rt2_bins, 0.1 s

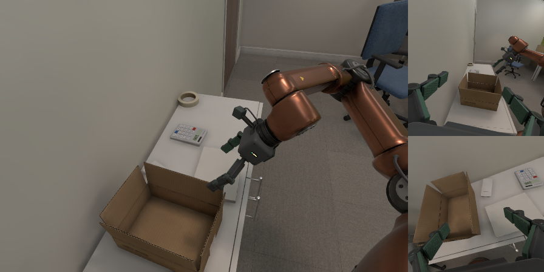R 531 -294 216, 62 4 -78, -4 -100 -8, 138. L 681 114 372, 4 -97 -22, -98 1 -21, 138. Camera 441 138 751, 20 -70 -68, -97 -26 -2

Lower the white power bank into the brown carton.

0 132 123 128 125 124 124 0 128 128 128 128 128 128 0
